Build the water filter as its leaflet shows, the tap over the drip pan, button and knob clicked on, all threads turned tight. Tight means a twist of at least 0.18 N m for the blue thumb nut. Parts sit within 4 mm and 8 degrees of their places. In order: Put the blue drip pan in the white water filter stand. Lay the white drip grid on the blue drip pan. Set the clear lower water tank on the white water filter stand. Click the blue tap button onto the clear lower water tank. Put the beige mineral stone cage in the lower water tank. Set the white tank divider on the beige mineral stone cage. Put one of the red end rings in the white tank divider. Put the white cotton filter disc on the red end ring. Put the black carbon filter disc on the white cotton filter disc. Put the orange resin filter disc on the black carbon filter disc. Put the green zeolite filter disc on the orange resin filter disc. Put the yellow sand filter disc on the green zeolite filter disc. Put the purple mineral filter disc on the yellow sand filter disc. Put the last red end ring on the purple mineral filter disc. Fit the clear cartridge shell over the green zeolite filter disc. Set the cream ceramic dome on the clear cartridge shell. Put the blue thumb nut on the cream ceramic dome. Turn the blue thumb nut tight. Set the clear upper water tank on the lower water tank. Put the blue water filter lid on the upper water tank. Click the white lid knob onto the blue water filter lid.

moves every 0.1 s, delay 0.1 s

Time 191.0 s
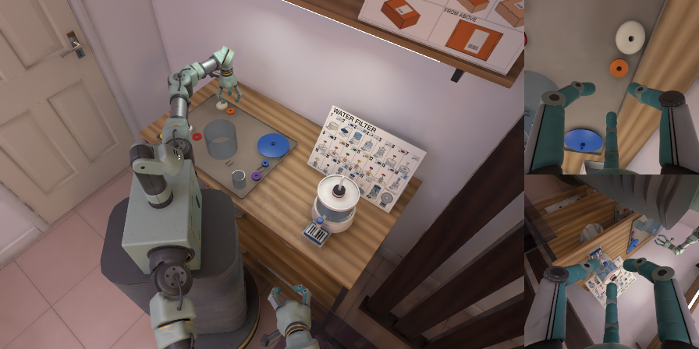C554 R516744321491565576493424565040t500472647i524514647m476514647e469729233 L454789576500600499489501599054t500535647i530483646m469482647e414723518

L500493493
hold
hold
hold
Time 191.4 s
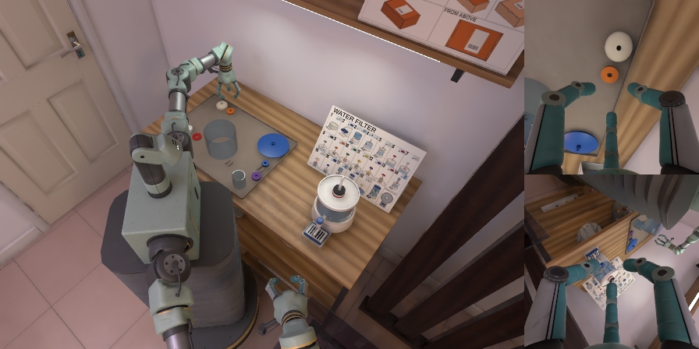C554 R515745324491564576493423564040t500472647i524514647m476514647e466729239 L453788580500600500490500600054t500535647i530483646m469482647e412723523

hold
hold
hold
hold
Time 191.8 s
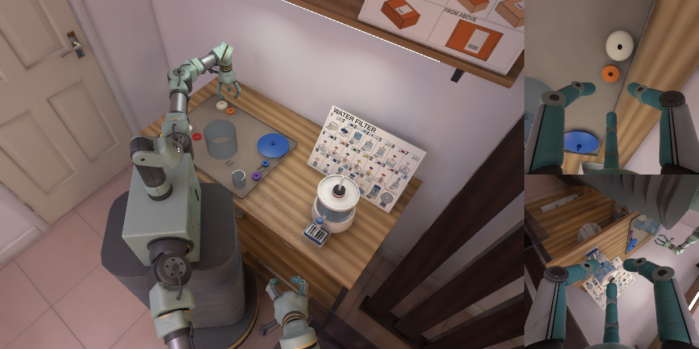C554 R515745325491565576493424564040t500472647i524514647m476514647e467729239 L453788581500600499490501600054t500535647i530483646m469482647e413723523

hold
hold
hold
hold
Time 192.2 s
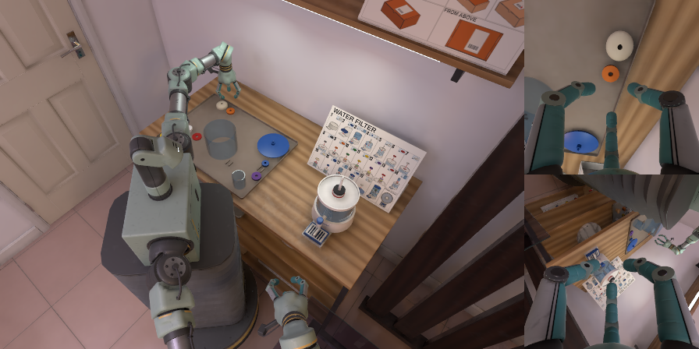C554 R515745324491564576493423564040t500472647i524514647m476514647e467729239 L453788580500600500490500600054t500535647i530483646m469482647e413723523

L498514499
L498531498
L497549497
L498557496
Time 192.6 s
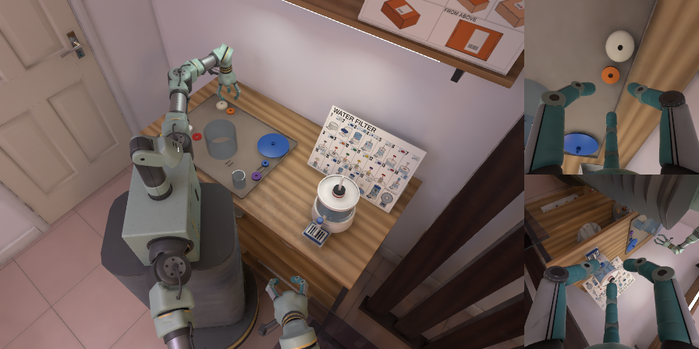C554 R515745324491564576493424564040t500472647i524514647m476514647e467729239 L453792580500600499490501600054t500535647i530483646m469482647e413723523

L498552497
L499542498
L498528499
L499519500
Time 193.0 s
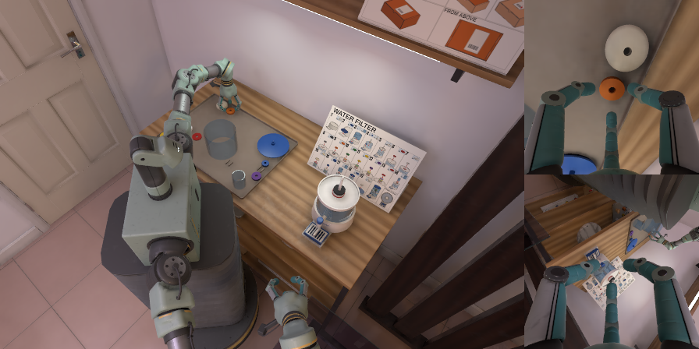C554 R515745324491564576493424564040t500472647i524514647m476514647e467729239 L452810579500600499490501600054t500535647i530483646m469482647e418726524

L499510499
L499504499501500500500
L499500499
hold
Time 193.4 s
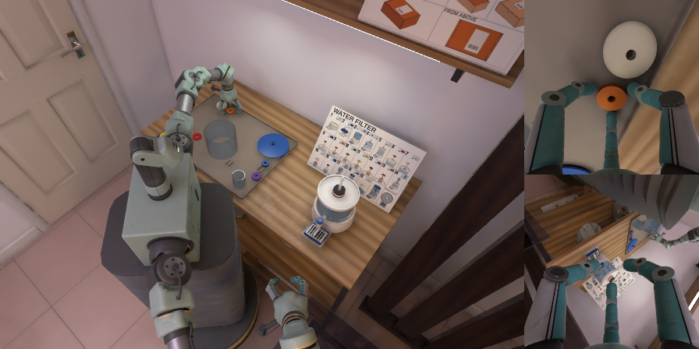C554 R515745324491564576493424564040t500472647i524514647m476514647e467729239 L452815580500600500490500600054t500535647i530483646m469482646e421727524

hold
Lt500495500i497501501m503502501
Li496502500m504502500
Lt500494500
Lt500494500i495502500m505503500
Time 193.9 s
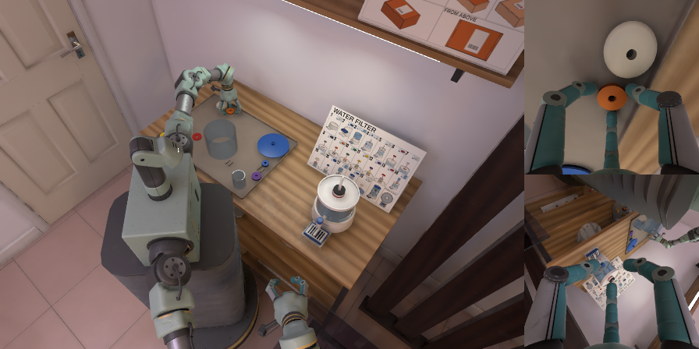C554 R515745324491564576493423564040t500472647i524514647m476514647e467729239 L452815579500600500490500600050t500531647i530483647m470483647e421727524

Lt500494500i495502500
Lt500494500m505503500
Lt500494500i495502500m506503500
Lt500499500i499500500
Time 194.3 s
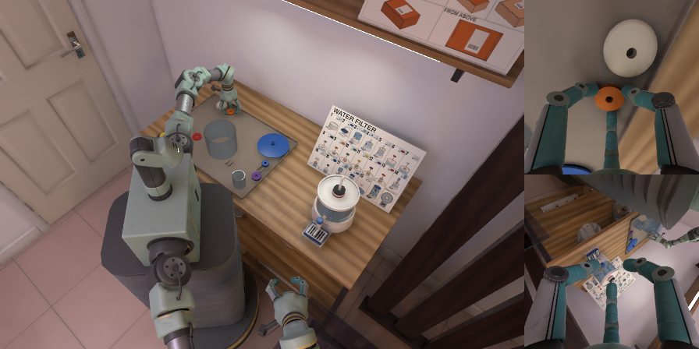C554 R515745324491564576493423564040t500472647i524514647m476514647e467729239 L452815579500600500490500600043t500525647i527485647m471483647e421727524

Lm506503499
Lm507504499
hold
hold
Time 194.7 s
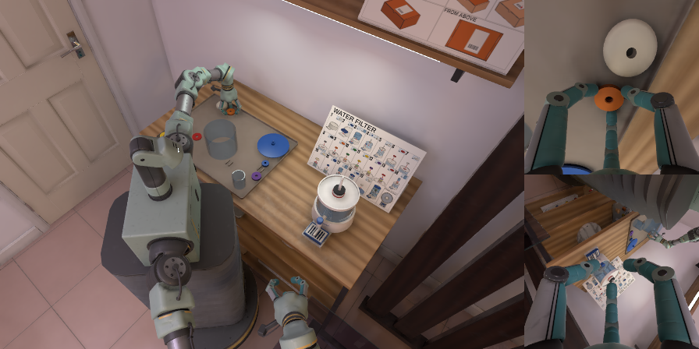C554 R515745324491564576493423564040t500472647i524514647m476514647e467729239 L452815579500600500490500600041t500524647i527485647m474485647e421727524

Lm506503499
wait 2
Lt500496498i496503498m504503498
Lt500492497i490506497m510506496
Lt500488495i485509494m515509493
L498498500i485509494m515509494
L500485498500500500500t500489496m515508494
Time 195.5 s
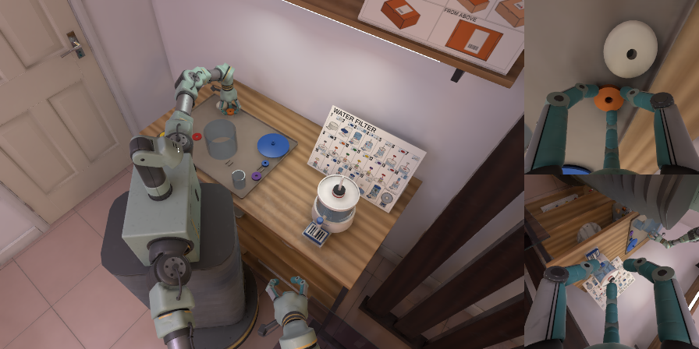C554 R515745324491564576493423564040t500472647i524514647m476514647e467729239 L452815579500600500490500600037t500522646i525485646m476487646e421727524

L503470495
L511457483
L520453471
L530458458
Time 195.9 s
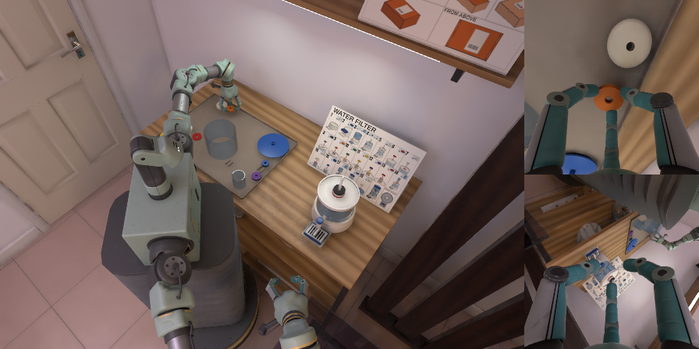C554 R515745325491565576493424564040t500472647i524514647m476514647e467729239 L454806577500600500490500600037t500522646i525485646m477487646e416725523

L536466451e485497498
L539473447e493499499
L540477445e500500500
L540477445e507499501
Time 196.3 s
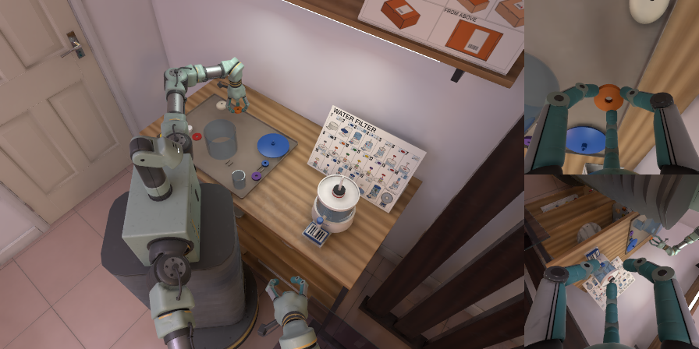C554 R515745324491564576493424564040t500472647i524514647m476514647e467730239 L466795561500600500490500600037t500522646i525485646m477487646e409723522

L540477444e513499502
L540477445e519500503
L540477445
L540477445m514507495
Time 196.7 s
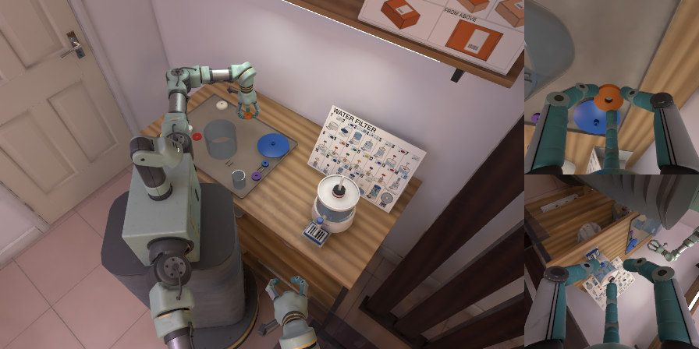C554 R515745324491564576493424564040t500472647i524514647m476514647e467730239 L480788543500600500490500599037t500522646i525485646m477487646e412723523

L540477445
L540477445
L540477445
L540477445
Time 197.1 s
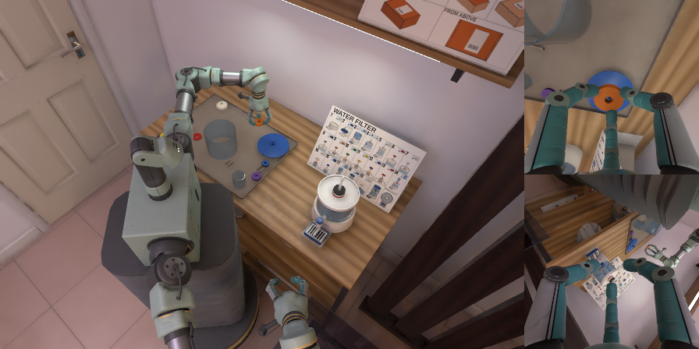C554 R515745324491564576493424564040t500472647i524514647m476514647e467730239 L494781525500600500490500600037t500522646i526485646m477486646e422723524

Re501501500 L539477444e549494496
L539477445
L539477445
L540478445
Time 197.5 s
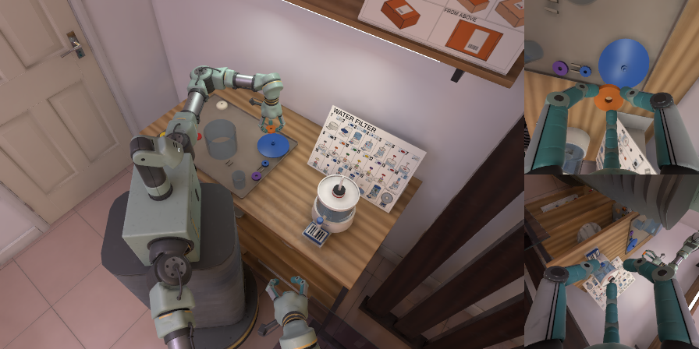C554 R515745324491564576493424564040t500472647i524514647m476514647e467730239 L507774507500600500490500600037t500522646i526485646m477486646e437721523

L540478445
L540477445
L539477445
L540477445
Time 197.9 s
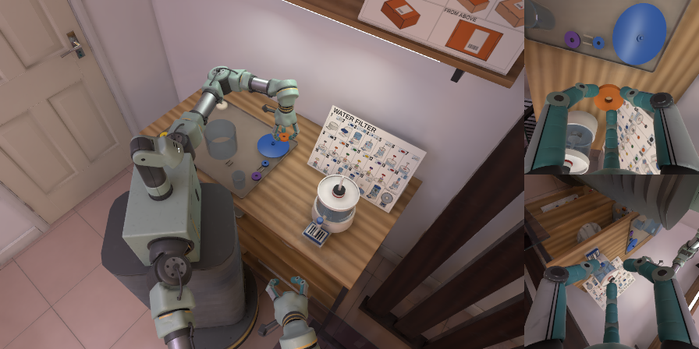C554 R515745324491564576493424564040t500472647i524514647m476514647e467730239 L521767489500600500490500600037t500522646i526485646m477486646e455719519

L539477446
L540477446
L539477446
L540477445
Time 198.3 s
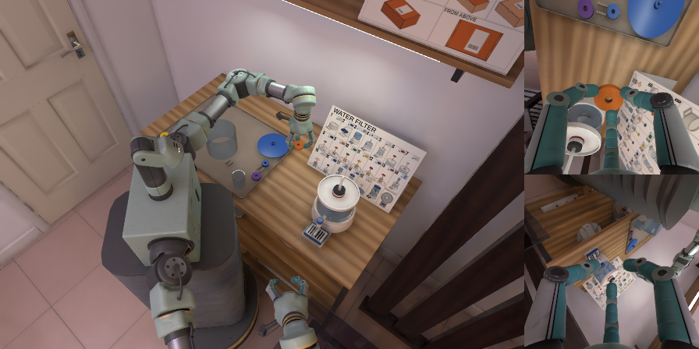C554 R515745324491564576493424564040t500472647i524514647m476514647e467729239 L535760471500600500490500600037t500522646i526485646m477486646e474715509

L539478445
L539477445
L539477446m514506495
L539477446
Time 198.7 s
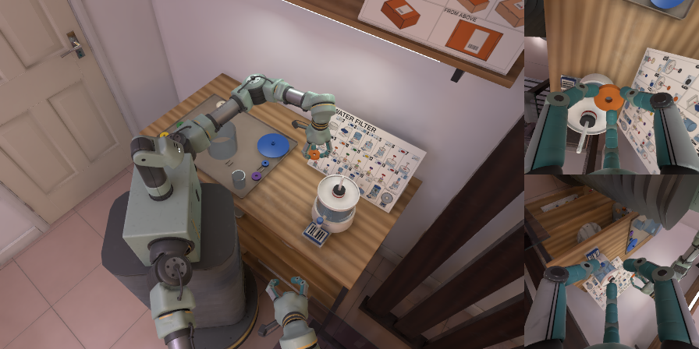C554 R515745324491564576493424564040t500472647i524514647m476514647e467729239 L549753453500600500490500600037t500522646i526485646m477486646e491709495

L539477446500499499500
L539478446
L538480449
L530489458
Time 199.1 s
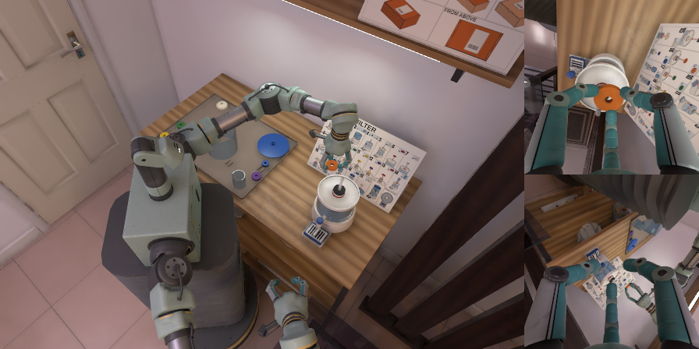C554 R515745324491564576493423564040t500472647i524514647m476514647e467729239 L562745435500600500489500599037t500522646i526485646m477486647e504703475

L521500470
L511505484
hold
hold
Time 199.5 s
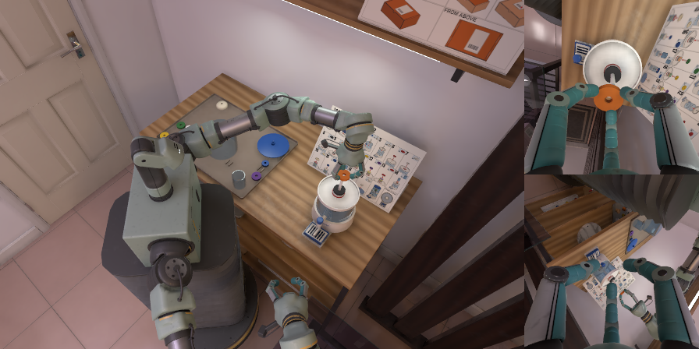C554 R515745324491564576493423564040t500472647i524514647m476514647e467729239 L570745425500600500489500599037t500522646i526485646m477486647e510701460

hold
hold
hold
hold
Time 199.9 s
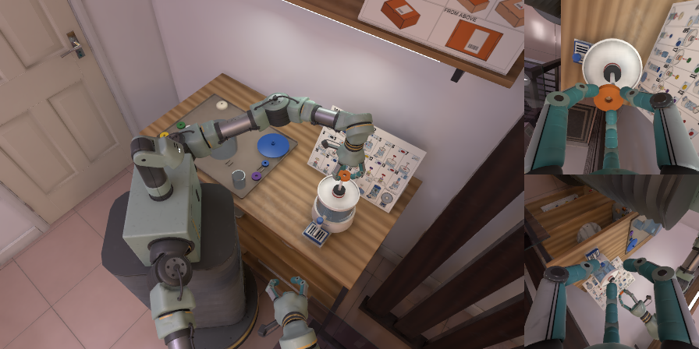C554 R515745324491564576493423564040t500472647i524514647m476514647e467729239 L570745425500600500489500599037t500522646i526485646m477486647e510701459

hold
L497499503
hold
hold
hold
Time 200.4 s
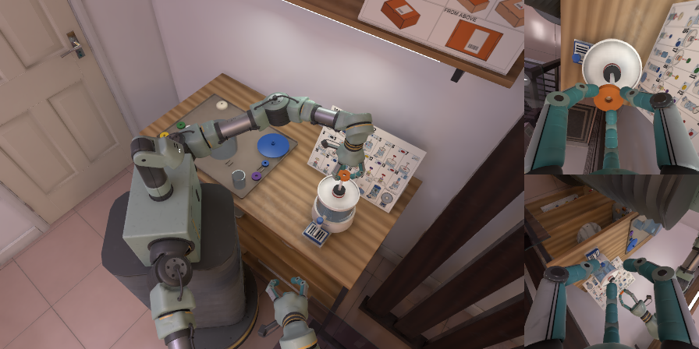C554 R515745324491564576493423564040t500472647i524514647m476514647e467729239 L570745425500600500489500599037t500522646i526485646m477486647e510701460

hold
L499503504
L499507507500500501500
L499511507
L499512505
L499515503
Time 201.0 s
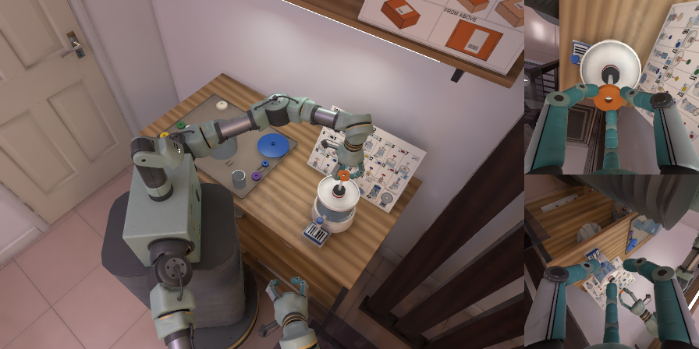C554 R515745324491564576493423564040t500472647i524514647m476514647e467729239 L570747426499600500489500599037t500522646i526485646m477486647e510702461

L499518501
L498527501
L498535501
L498538501
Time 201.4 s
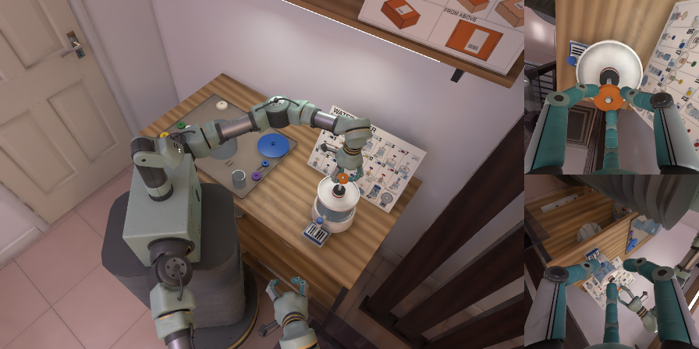C554 R515745324491564576493423564040t500472647i524514647m476514647e467729239 L570753427499600500489500599037t500522646i526485646m477486647e510706462

L498536501
L498528501
L498519501
L499509501
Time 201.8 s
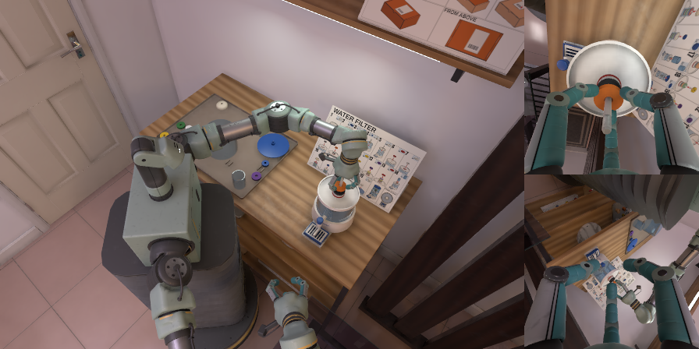C554 R515745324491564576493423564040t500472647i524514647m476514647e467729239 L570766427499600500489500599037t500522646i526485646m477486647e511715464

hold
L499500501
hold
hold
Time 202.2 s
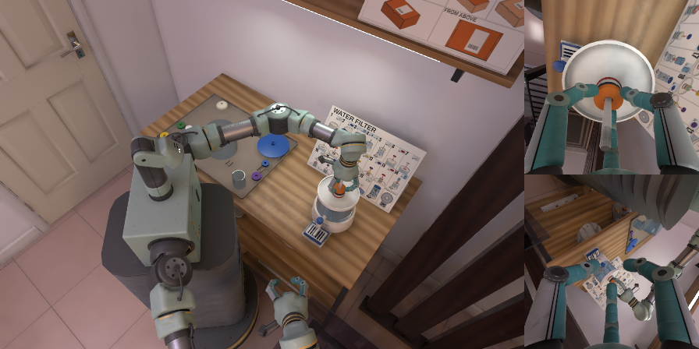C554 R515745324491564576493423564040t500472647i524514647m476514647e467729239 L570768427499600500489500599037t500522646i526485646m477486647e511716464

Lt500495498i492504498m507504498
Lt500500501i499500500m501500500
Lt500502500i501499500m499499500
Lt500503500i502499500m498499500
Lt500504499i503498499m497498499
Lt500510500i506496500m494496500
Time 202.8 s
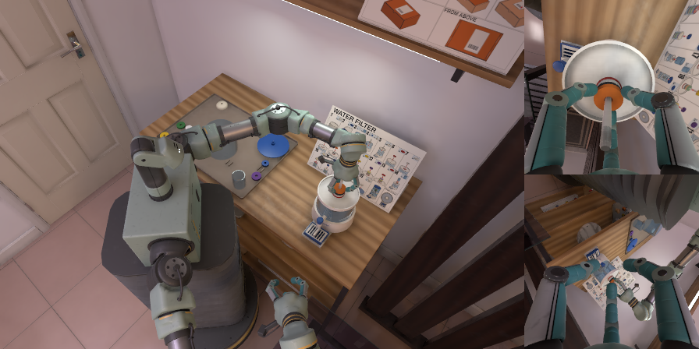C554 R515745324491564576493423564040t500472647i524514647m476514647e467729239 L570768427499600500489500599042t500525647i528484647m475485647e511716464

Li505497500m495497500
Li502499500m497499500
Li498501500
hold
L498490501
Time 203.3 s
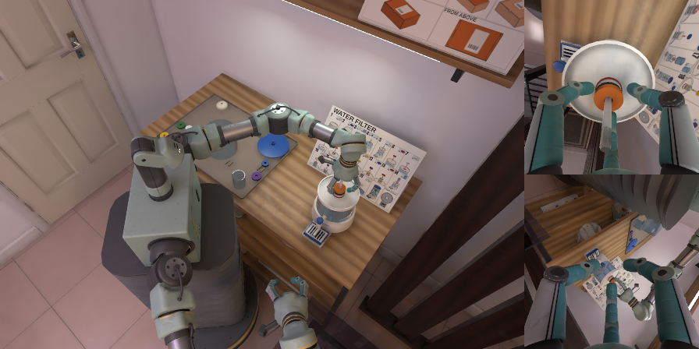C554 R515745324491564576493423564040t500472647i524514647m476514647e467729239 L570769427499600500489500599054t500534647i532481646m470482647e511717464

L498475501
L498456501
L498440501
L491437507500501500500
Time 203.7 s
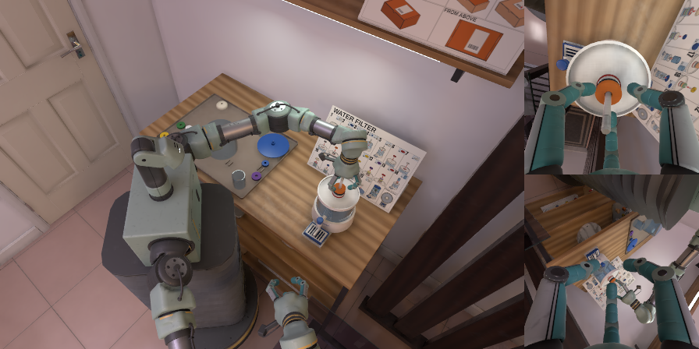C554 R515745324491564576493423564040t500472647i524514647m476514647e467729239 L570763427499600500489500599053t500534647i530483646m470483646e511712464

L478445520500502500500
L464465534500504500500
L453487546500505500500
L448503550500506500500
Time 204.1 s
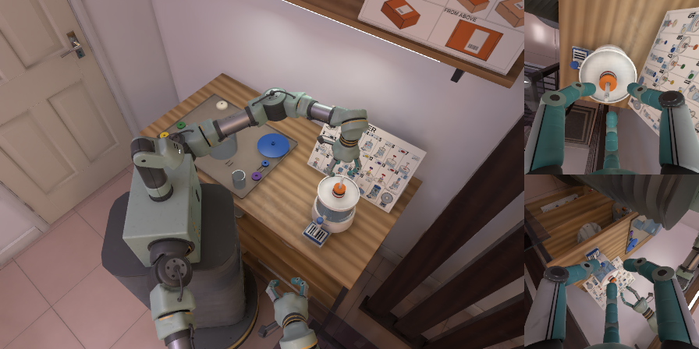C554 R515745324491564576493423564040t500472647i524514647m476514647e467729239 L565744431500600500491499600053t500534647i530483646m470483646e506700468

L446512551500506500500
L446514550500506500500
L446514550500506501500
L446513550500506501500
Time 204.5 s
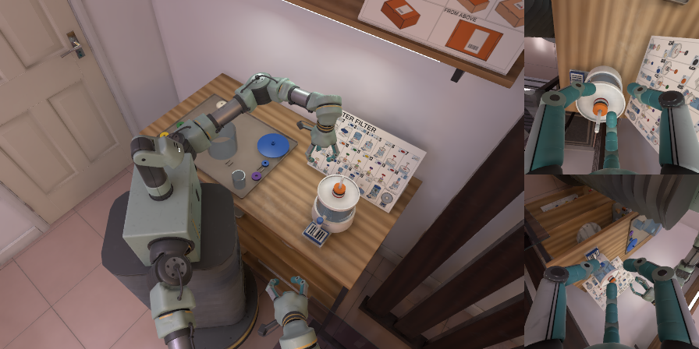C554 R515745324491564576493423564040t500472647i524514647m476514647e467729239 L548747448501600501498499600053t500534647i530483646m470483646e493703490

L446513551500506501500
L447514551500505501500
L447514551500505501500
L447514550500505501500
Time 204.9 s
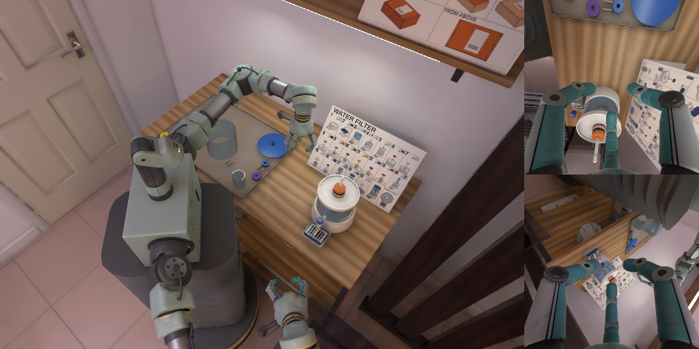C554 R515745324491564576493423564040t500472647i524514647m476514647e467729239 L530751464500600501505499600053t500534647i530483646m470483646e476708507

L446513550500506500500
L446513550500506500500
L446513550500506500500
L446513550500506501500
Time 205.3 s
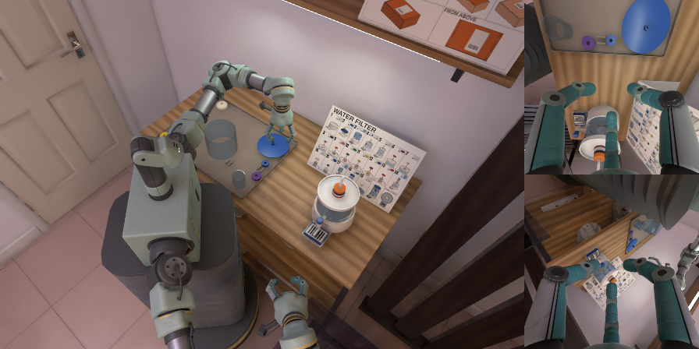C554 R515745324491564576493423564040t500472647i524514647m476514647e467729239 L513756481501600500511500599053t500534647i530483646m470483646e455712518

L446513549500506501500
L445513547500506501500
L444514545500506500500
L442514544501506500500
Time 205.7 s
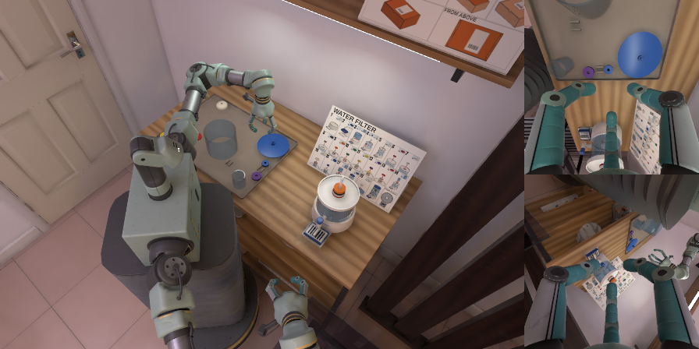C554 R515745324491564576493423564040t500472647i524514647m476514647e467729239 L495761497500600500518500598053t500534647i530483646m470483646e432718524

L440514542501506500500
L439513540501505501500
L438513538500505501500
L437513536500505501500e436512482
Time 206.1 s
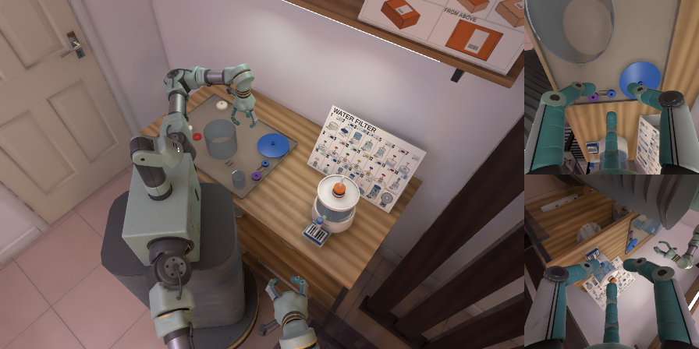C554 R515745324491564576493423564040t500472647i524514647m476514647e467730239 L476766512500600500525500597053t500534647i530483646m470483646e408724522

L436513535500506500500e437510478
L435513533501506500500e441508475
L435513532501506500500
L434513531501506500500
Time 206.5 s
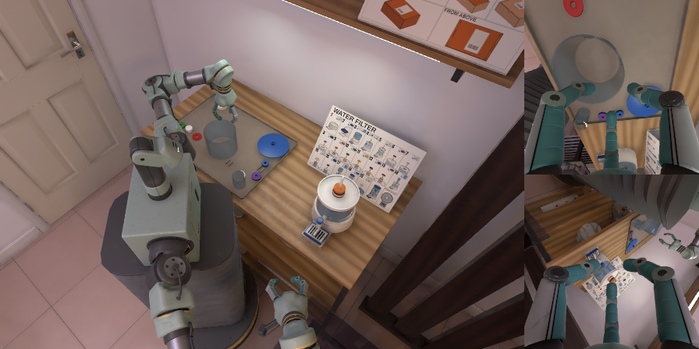C554 R515745324491564576493423564040t500472647i524514647m476514647e467730239 L455771523500600500531500595053t500534647i530483646m470483646e387728515

L434514531500506500500
L434516530500506500500e456500469
L435518530500506501500e464503472
L436522530501505500500e470505474
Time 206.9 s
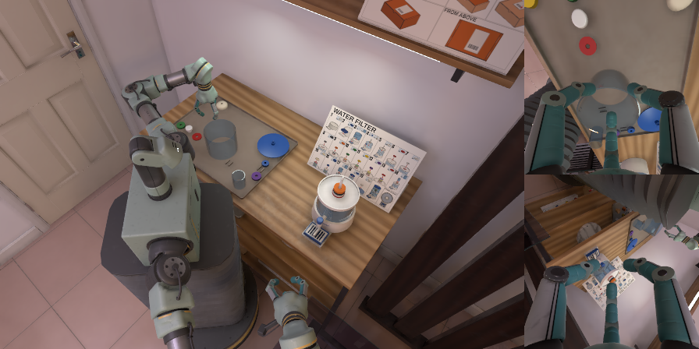C554 R515745324491564576493423564040t500472647i524514647m476514647e467730239 L433776534500600500537500593053t500534647i530483646m470483646e370728505

L437525529501505500500e474505476
L438528529501505500500e478504479
L438529528500505501500e482507481
L440530528501505501500
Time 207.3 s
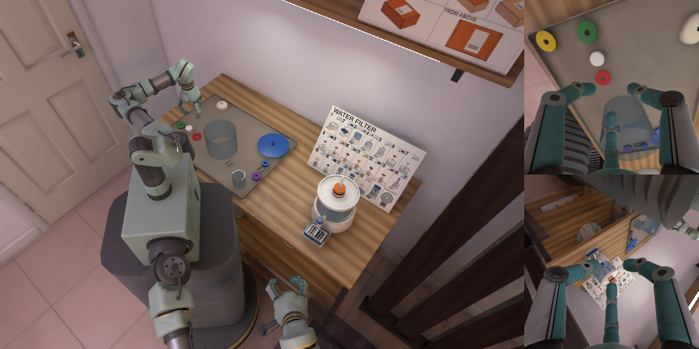C554 R515745324491564576493424564040t500472647i524514647m476514647e468730239 L412784544501600500543500590053t500534647i530483646m470483646e360729497

L443531526500505500500
L454533521501504500500
L469534514501503500500
L484527507
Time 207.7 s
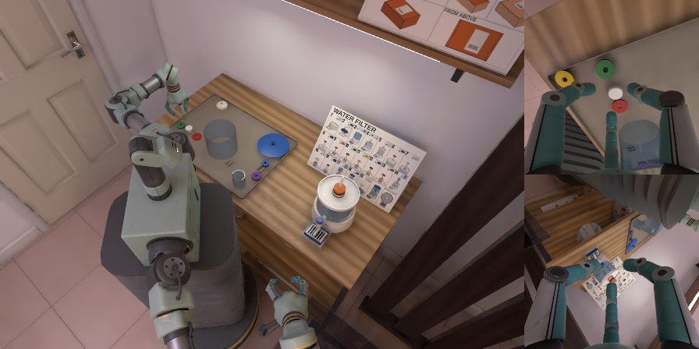C554 R515745324491564576493423564040t500472647i524514647m476514647e468730239 L393795552500600499548500588053t500534647i530483646m470483646e357732493

L494517502
L498506500
hold
L499498500500500500500
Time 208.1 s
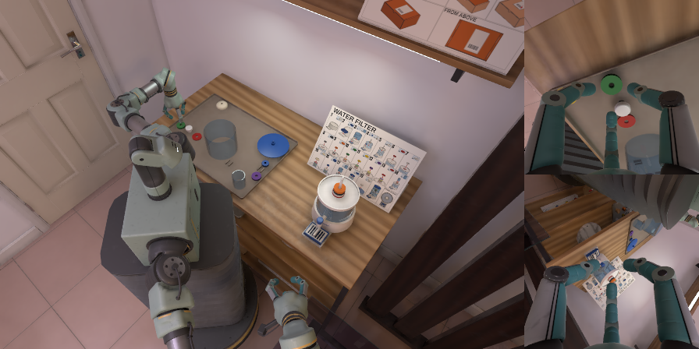C554 R515745324491564576493424564040t500472647i524514647m476514647e468730239 L389802554500600500549500587053t500534647i530483646m470483646e357736492

hold
hold
Lt500495500i497502500m503502500
Li496502500m504502500
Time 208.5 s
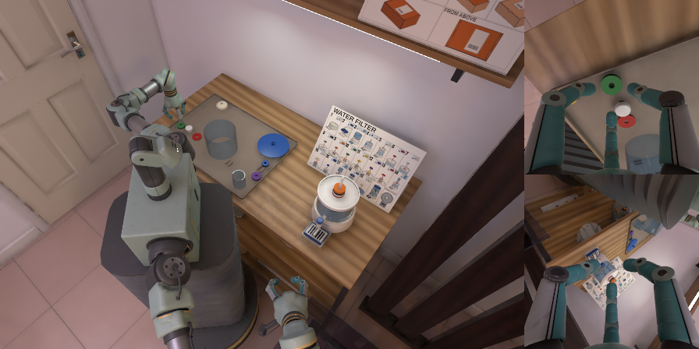C554 R515745324491564576493424564040t500472647i524514647m476514647e468730239 L389802554500600500549500587053t500534647i530483646m470483646e357736492

Lt500495500i496502500m504502500
Lt500495500i496502500m504502500
Lt500496500i496502500m504503500
Lt500497500i496503500m504503500
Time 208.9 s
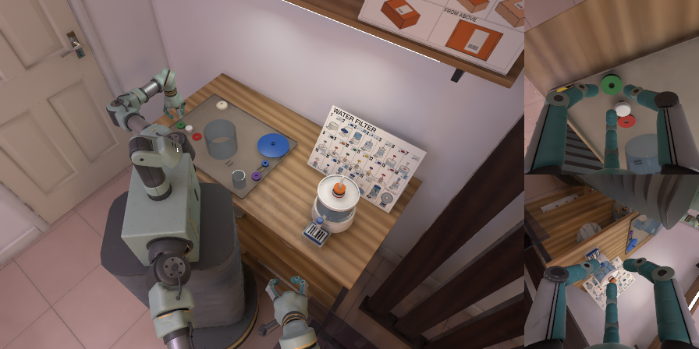C554 R515745324491564576493424564040t500472647i524514647m476514647e468730239 L389802554500600500549500587041t500527647i525485646m475485646e357736492

Lt500497499i497502499m503502499
Lt500493498i493504498m507504498
L499501499t500499500i499501500m501500500
L500510498t500502501e501510499
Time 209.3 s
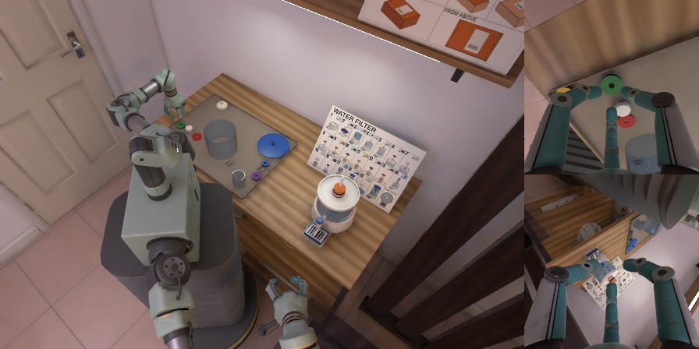C554 R515745324491564576493424564040t500472647i524514647m476514647e468730239 L389802554500600500549500587030t500522646i520488645m480489645e357736492

L500521497e502517498
L500525498e503519498
L499524499e503515499
L499518500500500500500e503513499
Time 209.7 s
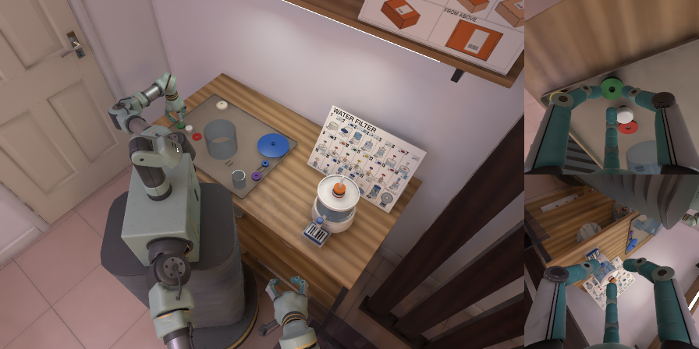C554 R515745324491564576493424564040t500472647i524514647m476514647e468730239 L390808554500600500549500587033t500525647i521488646m479487646e358740492

L499514499
L500508499
hold
hold
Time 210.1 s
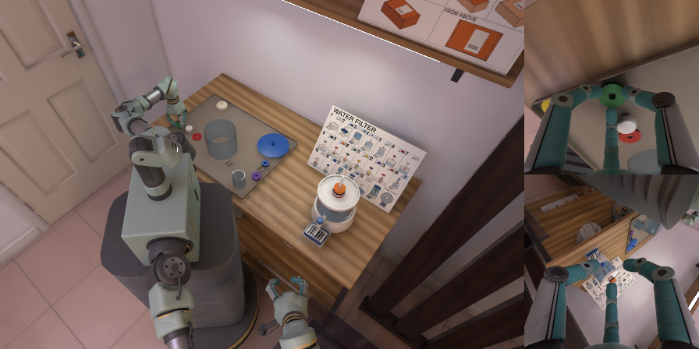C554 R515745324491564576493424564040t500472647i524514647m476514647e468730239 L389813554500600500549500587034t500525647i521488646m479487646e359744492

hold
Lt500494500i497502501m503502501
hold
L499500500i496502500
Lt500494500i495503500m505504500
